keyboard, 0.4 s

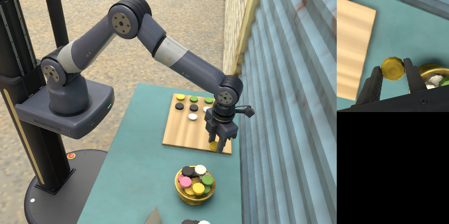R 193 682 632, 0 100 1, 44 1 -90, 36. Base. Camera 792, 3 65 75, 100 -5 0

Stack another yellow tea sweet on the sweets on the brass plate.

> a27 r11 s83 q12 x3
